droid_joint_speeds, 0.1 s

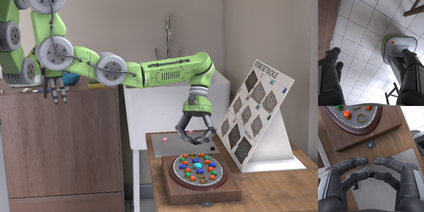R joints 9 5 51 37 108 137 -18, 481 -344 44, -30 -29 -91, -69 72 0, 7, tips 18 -12 131, 18 12 130, -18 13 132, -18 -13 132. L joints 49 -35 60 89 62 -150 102, 278 427 86, 0 0 -100, 0 -100 0, 126, tips 18 74 147, 18 -74 147, -18 -74 147, -18 74 147. Torso joints 779. Base. Camera -367 -1688 541, 46 86 -23, 87 -48 -4

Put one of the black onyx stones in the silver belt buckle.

[0.34, -0.60, 0.59, 0.25, -0.11, -0.07, -0.77, 0.94, 0.000, 0.000, 0.000, 0.000, 0.000, 0.000, 0.000, 0.000, 0.000, 0.000, 0.010, -0.008, -0.01, 0.00, 0.00, -0.01, 0.00, 0.00, 0.01, 0.00, 0.000, 0.000, 0.000, 0.000, 0.000, 0.000, 0.000, 0.000, 0.000, 0.000, 0.000, 0.000, 0.000, 0.000, 0.000, 0.00]
